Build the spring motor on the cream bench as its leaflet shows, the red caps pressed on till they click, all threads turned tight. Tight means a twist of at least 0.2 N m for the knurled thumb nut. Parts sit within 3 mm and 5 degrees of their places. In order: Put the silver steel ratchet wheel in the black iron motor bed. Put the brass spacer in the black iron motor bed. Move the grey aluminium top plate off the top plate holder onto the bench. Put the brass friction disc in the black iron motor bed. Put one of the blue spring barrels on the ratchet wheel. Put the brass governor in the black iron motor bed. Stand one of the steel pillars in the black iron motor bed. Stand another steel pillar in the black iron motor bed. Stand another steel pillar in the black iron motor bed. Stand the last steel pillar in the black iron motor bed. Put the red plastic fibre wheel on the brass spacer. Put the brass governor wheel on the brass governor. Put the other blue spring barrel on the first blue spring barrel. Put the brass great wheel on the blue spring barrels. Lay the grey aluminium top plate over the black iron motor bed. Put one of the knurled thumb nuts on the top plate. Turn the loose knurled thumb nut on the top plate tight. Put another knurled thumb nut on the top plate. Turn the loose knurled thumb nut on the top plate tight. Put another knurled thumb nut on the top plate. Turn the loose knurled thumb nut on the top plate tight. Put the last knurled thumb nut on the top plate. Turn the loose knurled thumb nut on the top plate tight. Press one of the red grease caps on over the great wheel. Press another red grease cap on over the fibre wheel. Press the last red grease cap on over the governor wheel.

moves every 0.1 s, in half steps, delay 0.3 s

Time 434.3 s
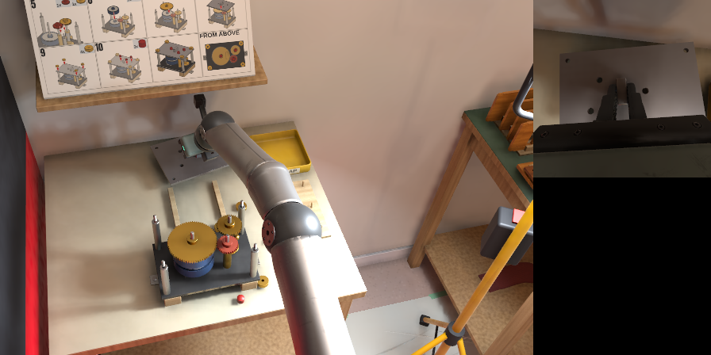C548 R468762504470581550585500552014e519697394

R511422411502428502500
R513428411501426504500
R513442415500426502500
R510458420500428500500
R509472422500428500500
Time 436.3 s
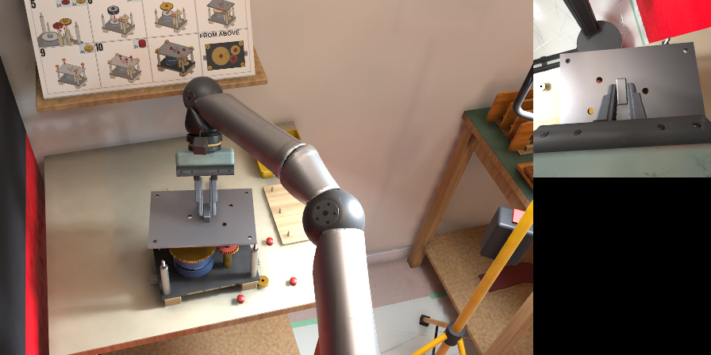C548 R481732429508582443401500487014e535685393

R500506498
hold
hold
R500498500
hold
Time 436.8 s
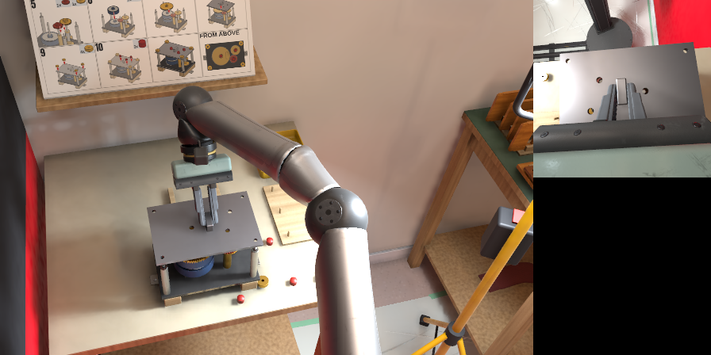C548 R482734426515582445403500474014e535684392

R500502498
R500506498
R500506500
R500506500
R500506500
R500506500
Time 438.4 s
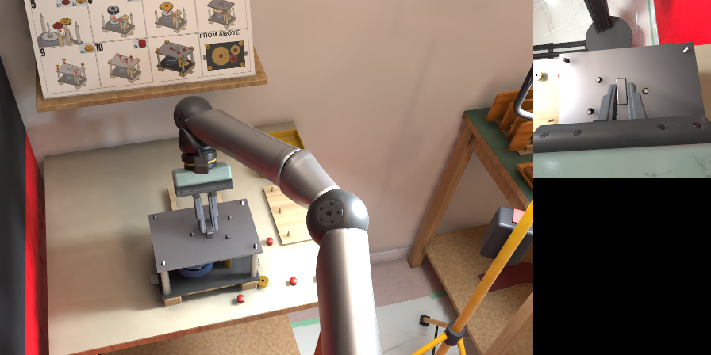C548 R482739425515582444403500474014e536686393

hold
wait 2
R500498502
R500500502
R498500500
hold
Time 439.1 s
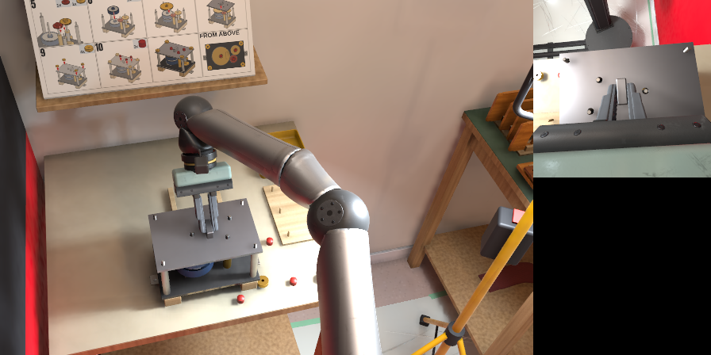C548 R482739425515582445403500474014e536685393

R498496498
R501496496
hold
R502498498
R504498501
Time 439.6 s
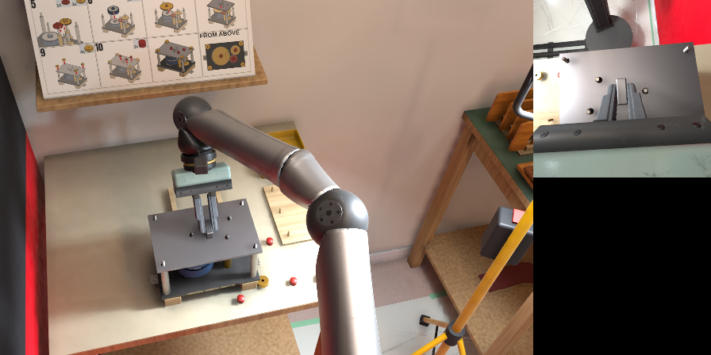C548 R482740425515582445403500474014e536686393

hold
R500496502
R498496502
hold
R500498498
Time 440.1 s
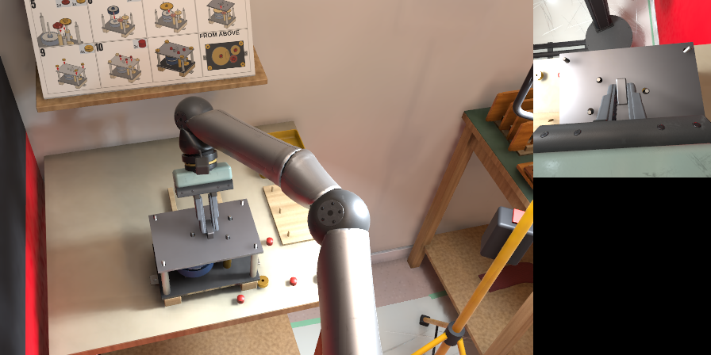C548 R482740425515582445403500474014e537685393

hold
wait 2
R500500500
R500504500
R500504500
hold
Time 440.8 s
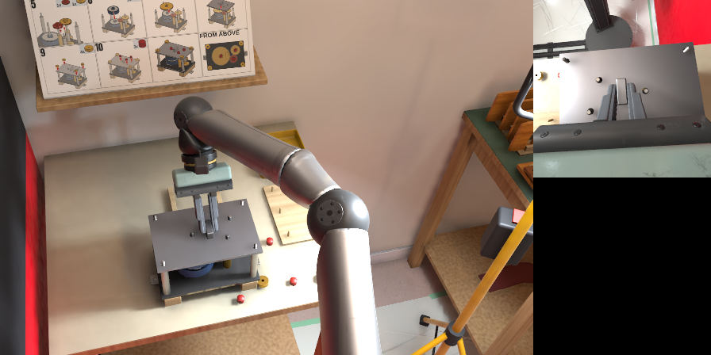C548 R482740425515582445403500474014e536686393

hold
hold
R500502500500500500510
R500502500500500500507
hold
hold
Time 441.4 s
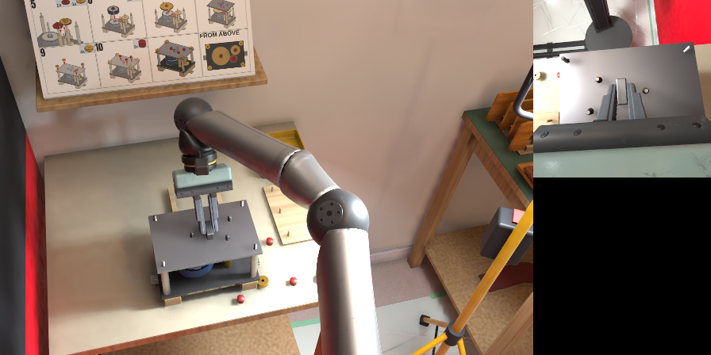C548 R482740425515582445403500474014e536686393

hold
hold
R500482500
R500460502502500500518
R504446513506504501500
R510444531512508502500
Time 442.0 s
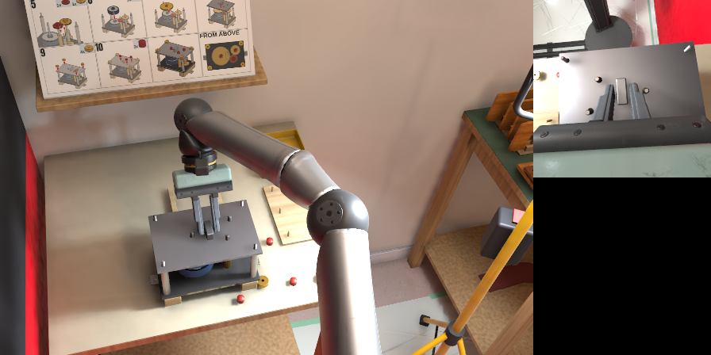C548 R482741425515582445403500474021e536686393

R523472560520512504500
R532508586526516505500
R537540601530518504500
R538560605536520503500
R539574603538522503500
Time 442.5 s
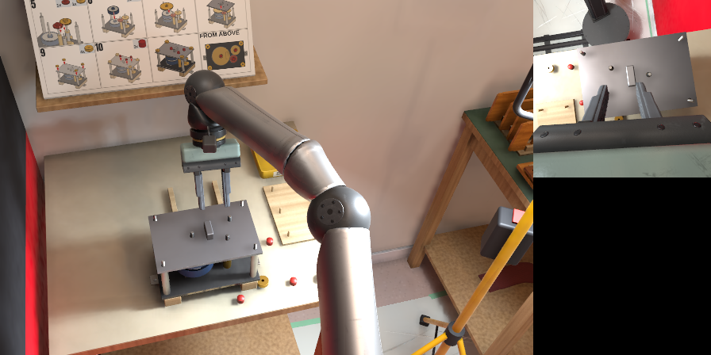C548 R485730435509588454402500481039e536681391

R536584597538522501500e535528511
R529590579535518499500
R521590559529516500500
R513582537522512500500
R506570520516508499500
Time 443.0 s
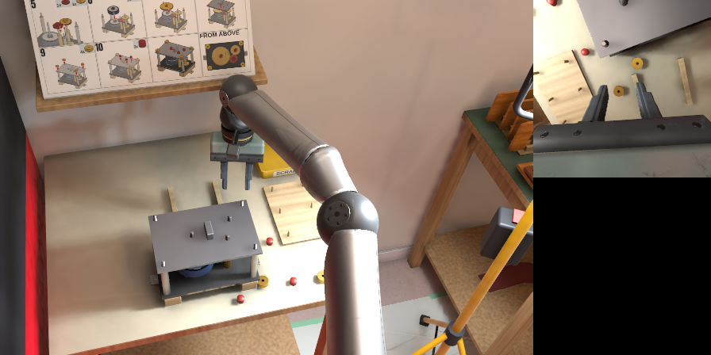C548 R495748463500599484400500501039e541688394

R502550509510504500500
R500532502504502501500
R500516500
R500504500
hold
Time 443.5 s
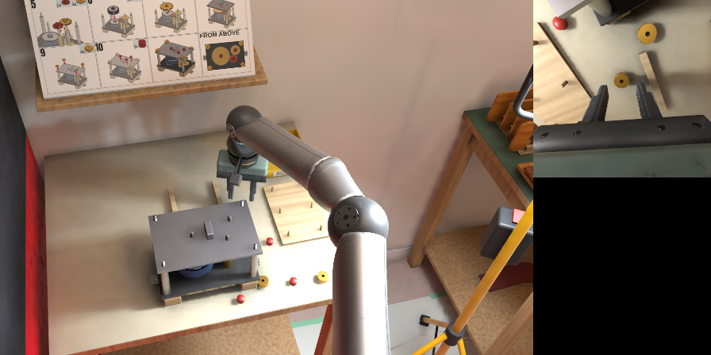C548 R498766470500600499400500509039e546692395

R500500500
R498502500
R500512500502500500500
R500522500
R500528500
R500530500
R500526500
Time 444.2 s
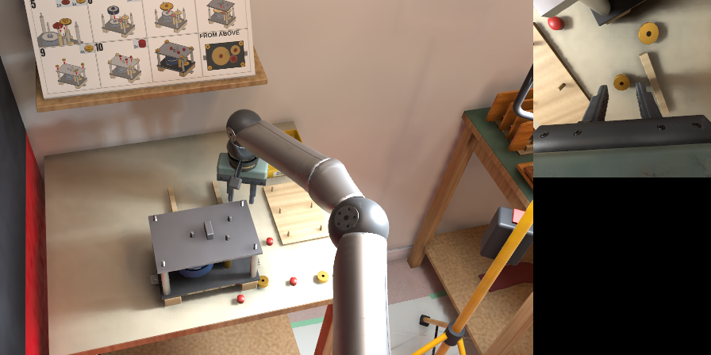C548 R498769470500600500400500510039e546693396

R500518500
hold
R500502500
R500500500500500498461
hold
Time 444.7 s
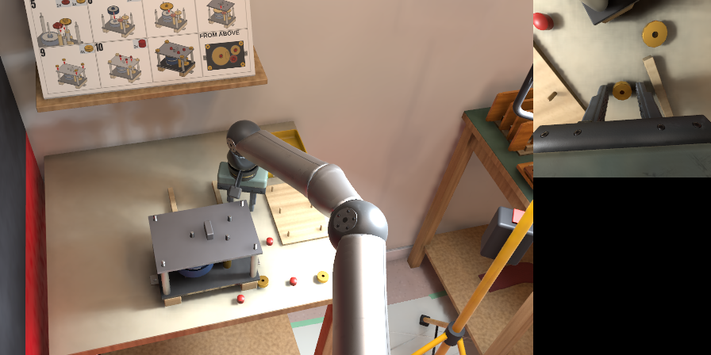C548 R498776470500600500400500510039e546696397

R500500500500500500500
R502500500
hold
hold
R498480498
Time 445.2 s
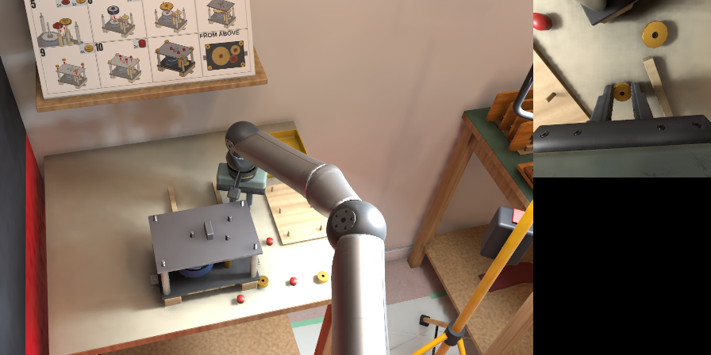C548 R498776470500600500400500510024e546696397

R491458494500498500500
R475434481500494500500e500466490
R456420465500490500500e497454485
R441416450500488500500e487446481
R428418441498486500500
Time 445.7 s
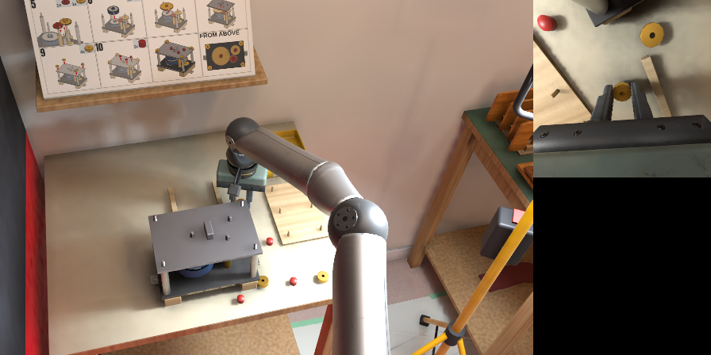C548 R497773470500600500400500510024e546693396

R423424436498486500500
R421428434500486500500
R419432433500484500500
R419438435498486500500e465472483
R424448438498488500500
